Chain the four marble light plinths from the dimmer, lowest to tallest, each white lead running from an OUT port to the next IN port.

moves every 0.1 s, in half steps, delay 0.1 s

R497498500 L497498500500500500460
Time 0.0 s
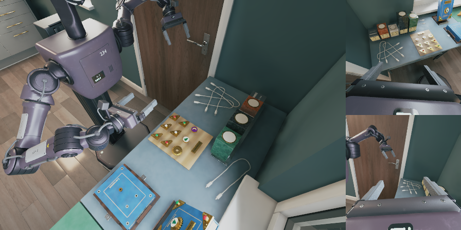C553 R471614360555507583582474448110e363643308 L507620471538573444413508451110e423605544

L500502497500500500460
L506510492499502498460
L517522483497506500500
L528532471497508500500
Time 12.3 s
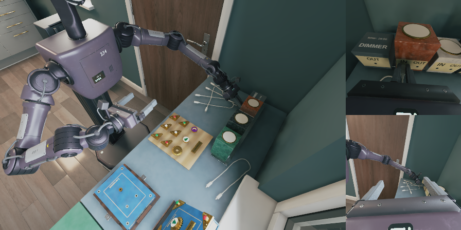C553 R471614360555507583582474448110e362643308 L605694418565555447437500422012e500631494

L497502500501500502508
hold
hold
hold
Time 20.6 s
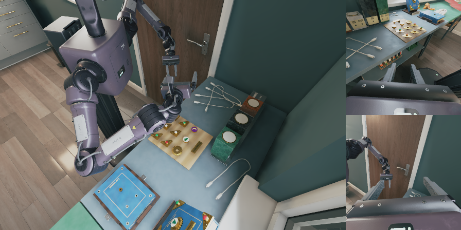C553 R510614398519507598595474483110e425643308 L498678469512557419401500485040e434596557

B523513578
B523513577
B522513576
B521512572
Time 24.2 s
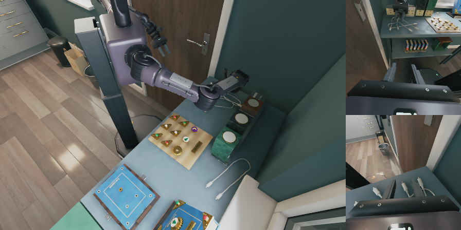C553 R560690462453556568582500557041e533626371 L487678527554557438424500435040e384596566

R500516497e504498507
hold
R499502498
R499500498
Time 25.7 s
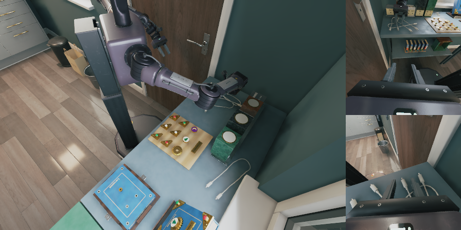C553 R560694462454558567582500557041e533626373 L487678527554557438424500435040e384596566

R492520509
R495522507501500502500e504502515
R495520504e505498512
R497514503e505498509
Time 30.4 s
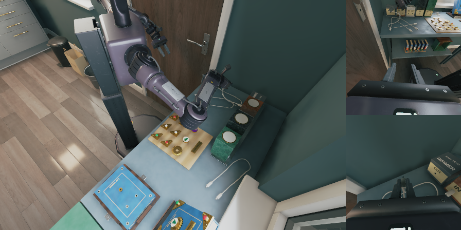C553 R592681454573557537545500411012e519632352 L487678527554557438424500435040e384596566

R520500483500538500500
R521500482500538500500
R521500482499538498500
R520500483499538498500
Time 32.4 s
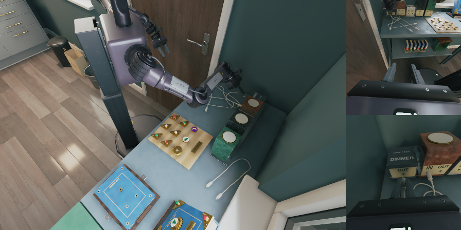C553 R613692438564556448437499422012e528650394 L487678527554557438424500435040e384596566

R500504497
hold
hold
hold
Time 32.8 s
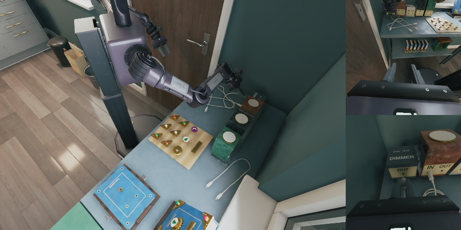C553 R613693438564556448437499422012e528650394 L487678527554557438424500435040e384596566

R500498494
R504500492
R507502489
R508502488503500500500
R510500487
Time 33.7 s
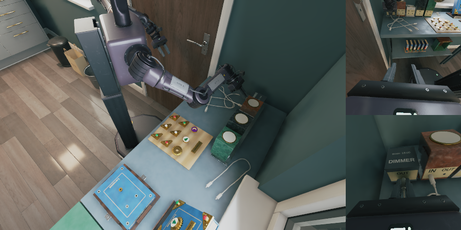C553 R616694435564557449438500422012e529649392 L487678527554557438424500435040e384596566

R518500474
R516500473
R516500473
hold
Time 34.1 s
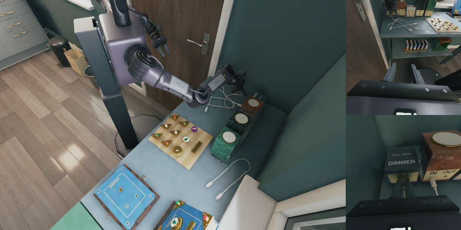C553 R617694434564558450438500421012e529649392 L487678527554557438424500435040e384596566

R513500476
R504500489
R496500501
R494498502
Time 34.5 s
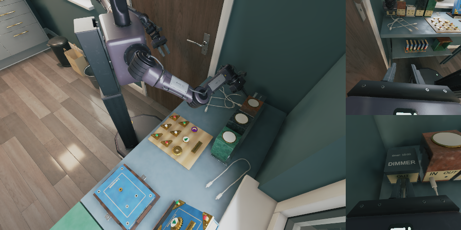C553 R618694434564558450438501422012e529649392 L487678527554557438424500435040e384596567

hold
hold
R496498498500502500515
hold
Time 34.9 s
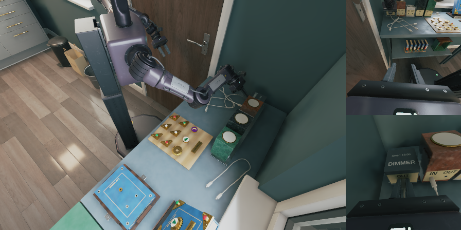C553 R617694434564557449437500422012e529649392 L488678527553557438424500435040e384596566

R494498500
hold
hold
hold
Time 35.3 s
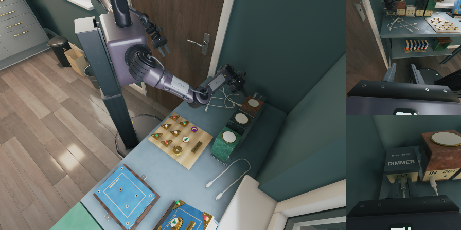C553 R617694434564557448437500422027e529649392 L487678527554557438424500435040e384596566

hold
R497494500
R494486502
R490476506500498500500
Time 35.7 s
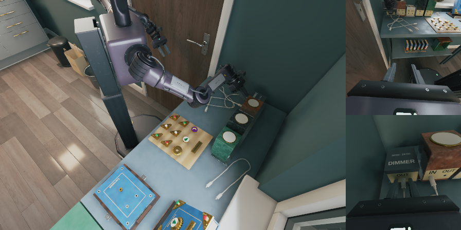C553 R617693435564557448437500422027e529649392 L487678527554557438424500435040e384596566

R484468509500496500500
R481466511500492500500
R480468514500486500513
R483476517500478500500
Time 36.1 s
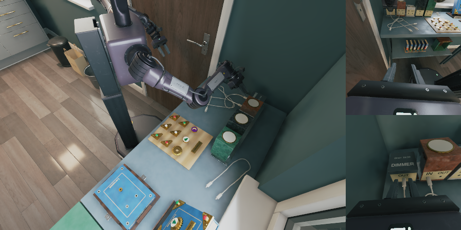C553 R614687437566557451440500420027e528650391 L487678527554557438424500435040e384596566

R483486517500472500500
R483496517500468500500
R486502517500464500500
R486502517500464500500
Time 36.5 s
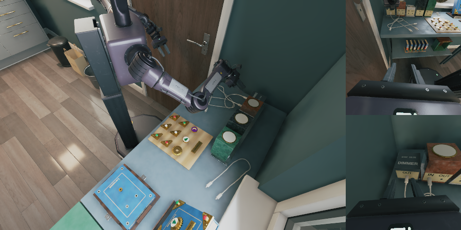C553 R610684442575557465457500410040e526650384 L487678527554557438424500435040e384596566

R486502517500464500500
R484502519500464500500
R483502517500462500500
R483502517501462502500e497466456
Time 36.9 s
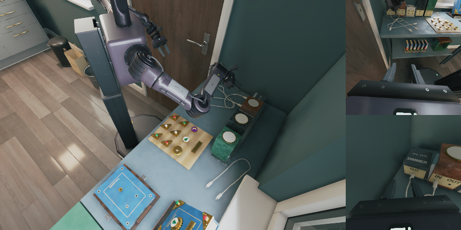C553 R607685446581556487484500401040e527644373 L487678527554557438424500435040e384596566

R481502518501464502500
R481502518500464500500
R483502520500462500500
R480502520501462502500
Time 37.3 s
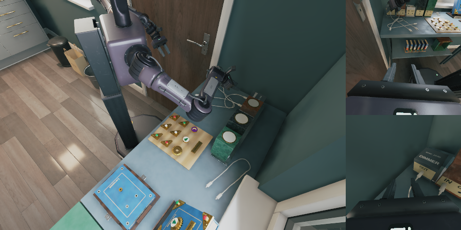C553 R603685450582557510512500401040e526636364 L487678527554557438424500435040e384596566

R479502518500462500500
R479502518502462499500
R479502518503464500500
R479502518500464500500
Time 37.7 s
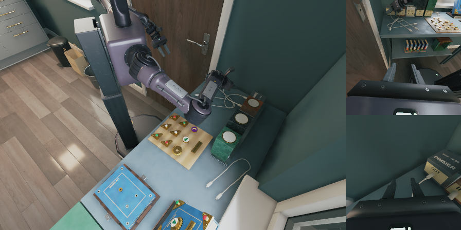C553 R599686455575557533540500409040e523632357 L487678527554557438424500435040e384596566

R479504518500462500500
R477504517500462500500
R476502515500464500500
R476502518501464502500
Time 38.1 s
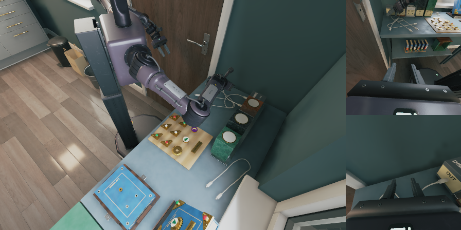C553 R594687459563557553565500424040e521629353 L487678527554557438424500435040e384596566

R477502517501462502500
R476502515500462500500
R473502515500464500500
R475502514500464500500
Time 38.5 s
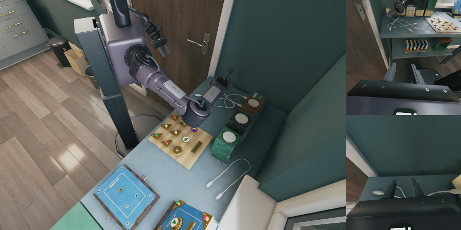C553 R589688463545557569584500445040e520628352 L487678527554557438424500435040e384596566

R476502515500462500500
R475502514500462500500
R473502515500464500500
R472502513500464500500
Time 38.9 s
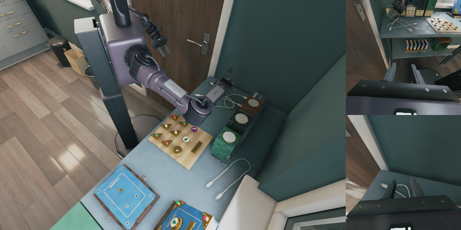C553 R584689467524557579596500471040e522628354 L487678527554557438424500435040e384596566

R473502512500464500500
R473502512500464500500
R475502511500462500500
R475502511500462500500
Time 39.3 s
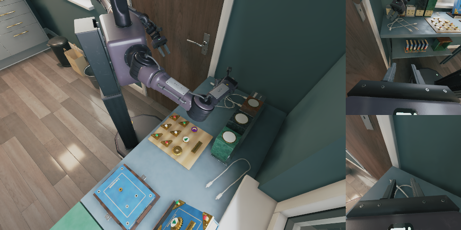C553 R578690470501557582600500498040e526627359 L487678527554557438424500435040e384596566

R475502511500464500500
R477506509500468500500
R480510507500472500500
R483510504498478501500
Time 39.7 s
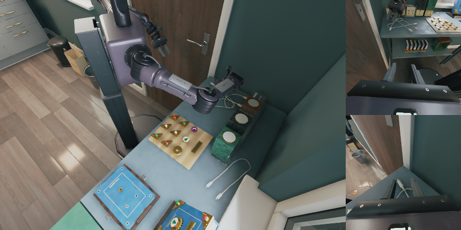C553 R573691472479557579597500526040e532625368 L487678527554557438424500435040e384596566

R488510502500484500500
R493508501500492500500
R496508498
hold
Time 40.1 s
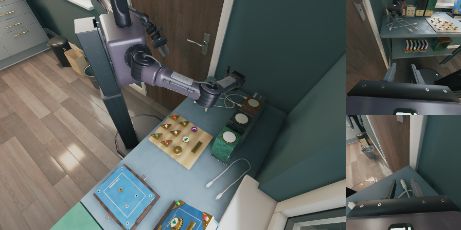C553 R571693473469557576593501538040e534624374 L487678527554557438424500435040e384596566

R499502498500500500500
hold
R499498498
R499498498
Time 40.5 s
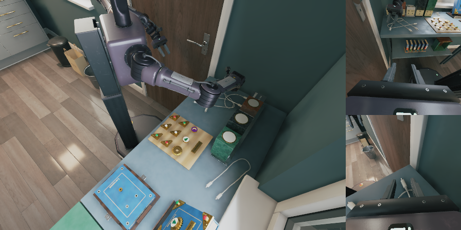C553 R571694473469557576593501538040e534624375 L487678527554557438424500435040e384596566

R497502500
R495508504
R494518508502498499500
R495524510
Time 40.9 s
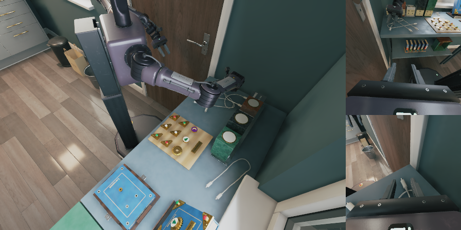C553 R570695474469557576593501538040e534625375 L487678527554557438424500435040e384596566

R494522508
R495520504
R496516501
R497508500
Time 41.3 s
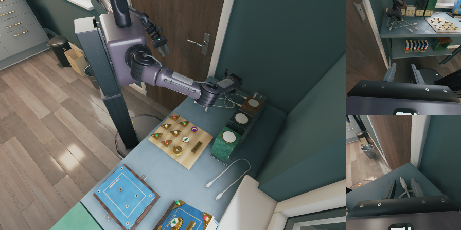C553 R570701476468557576592500538040e535627377 L487678527554557438424500435040e384596566

R499502498
R499500498
R499500498500500500460
hold
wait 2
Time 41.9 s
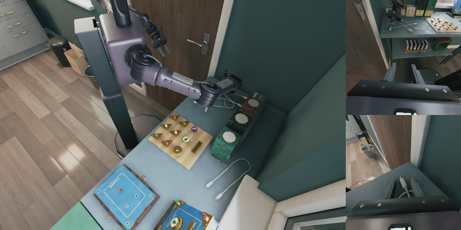C553 R569702476468557576592500539040e535628378 L487678527554557438424500435040e384596566

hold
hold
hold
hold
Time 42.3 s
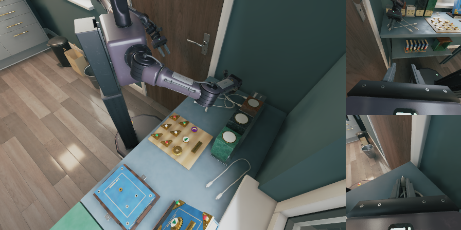C553 R569702476468557576592500539012e535628378 L487678527554557438424500435040e384596566

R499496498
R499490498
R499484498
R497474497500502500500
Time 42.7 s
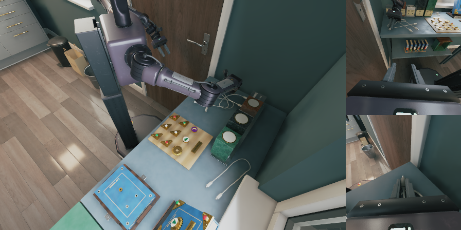C553 R570701476468557576592500538012e535628378 L487678527554557438424500435040e384596566

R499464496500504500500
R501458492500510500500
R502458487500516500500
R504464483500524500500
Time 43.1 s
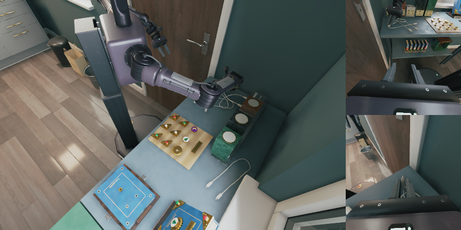C553 R570694475471557577594500535013e534625373 L487678527553557438424500435040e384596566

R506470479500530500500
R506474476500534500500
R508478475502538499500
R509480474502538499500
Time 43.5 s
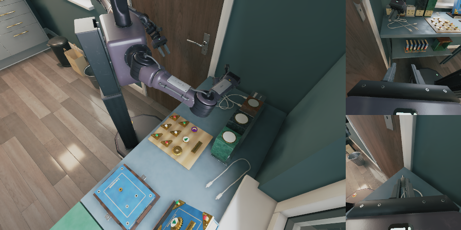C553 R571687471489558581599500513012e527625361 L487678527554557438424500435040e384596566

R508482472500536500500
R508484472500538500500
R508486469500538500500
R507490468500536500500
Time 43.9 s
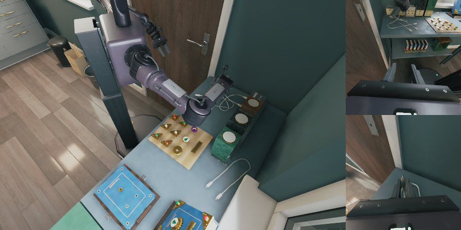C553 R573683465513557581599500484012e520625350 L487678527553557438424500435040e384596566

R507492468500536500500
R507494465500538500500
R509496464500538500500
R507498462500538500500
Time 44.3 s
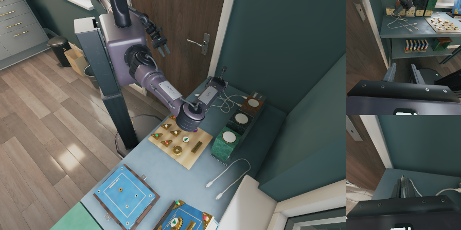C553 R575681458535558574590500457012e513623344 L487678527553557438424500435040e384596566

R506496464500538500500
R506496464500536500500
R507498462499536498500
R506498464499538498500
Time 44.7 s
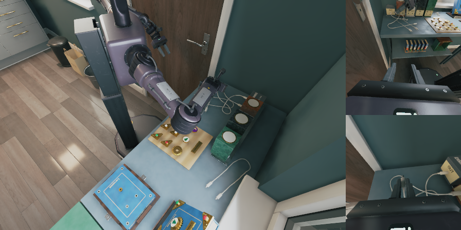C553 R577681450555558561574500433012e509621340 L487678527554557438424500435040e384596566

R504498462500538500500
R506498461500538500500e503496500
R505498459500538500500
R504498462500536500500
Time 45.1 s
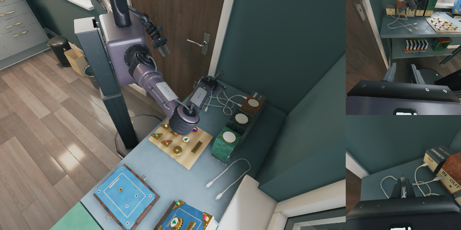C553 R579681442570558542551500414012e508621339 L487678527554557438424500435040e384596566

R502502462500536500500
R502502459499538498500
R502500459499538498500
R502500462500538500500
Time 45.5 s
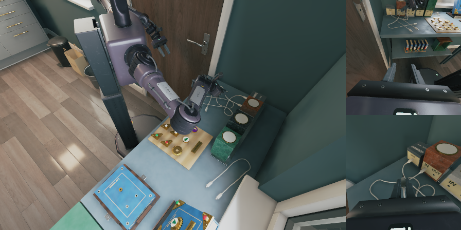C553 R580681433579558521525500403012e510622341 L487678527554557438424500435040e384596567

R500502460498538501500
R500502463498534501500
R501500467500530500500
R501500473500528500500e507600552
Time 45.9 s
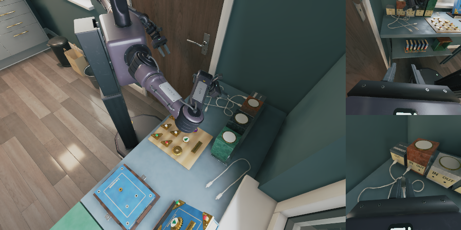C553 R580681425582558498498500400012e514628346 L487678527554557438424500435040e384596567

R500502479500524500500e485624560
R499506480500520500500e454632557
R499504474500520500500e438614547
R497506469498524501500e438590542
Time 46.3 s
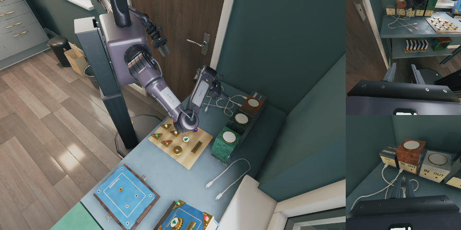C553 R581681421581557485481501402012e511652357 L487678527554557438424500435040e384596566

R496506464498530501500e450564537
R496508461500534500500e465542527
R498506460499536498500e481522518
R497508463499534498500e493512514
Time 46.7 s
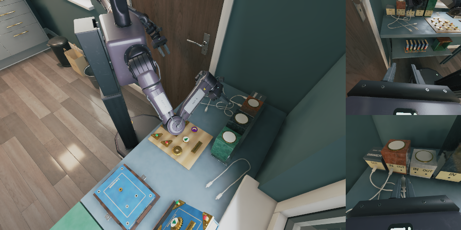C553 R580683413575558467460500408012e499667365 L487678527554557438424500435040e384596566

R500514466500528500500e501504510
R504520471500522500500e507500505
R509524474500516500500e512492495
R512528480500510500500
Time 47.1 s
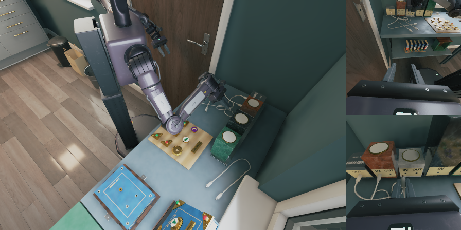C553 R581686406565558451440500420012e498669367 L487678527554557438424500435040e384596567

R511526485
R510522487
R506516492
R502508496
